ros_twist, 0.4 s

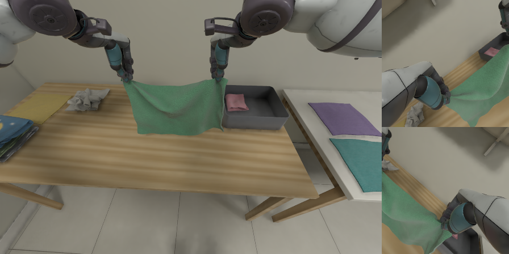R 668 -91 1148, 10 0 -100, 98 16 10, 0, tips 20 49 154, 30 64 154, 5 64 156. L 667 215 1146, 9 0 -100, -98 17 -9, 0, tips 20 -46 153, 29 -56 152, 6 -63 154. Base. Head 0 49. Camera 211 0 1396, 66 0 -75, 0 -100 0

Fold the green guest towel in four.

right_twist: {linear: {x: -0.075, y: -0.005, z: -0.062}, angular: {x: 0.00, y: 0.00, z: 0.00}}
right_gripper: {position: 0.000}
right_thumb: {thumb_x: 0.000, thumb_y: 0.000, thumb_z: 0.000}
right_index: {index_x: 0.000, index_y: 0.000, index_z: 0.000}
right_middle: {middle_x: 0.000, middle_y: 0.000, middle_z: 0.000}
left_twist: {linear: {x: -0.075, y: 0.009, z: -0.061}, angular: {x: 0.00, y: 0.00, z: 0.00}}
left_gripper: {position: 0.000}
left_thumb: {thumb_x: 0.000, thumb_y: 0.000, thumb_z: 0.000}
left_index: {index_x: 0.000, index_y: 0.000, index_z: 0.000}
left_middle: {middle_x: 0.000, middle_y: 0.000, middle_z: 0.000}
cmd_vel: {linear: {x: 0.000, y: 0.000}, angular: {z: 0.000}}
head: {pan: 0.00, tilt: 0.00}
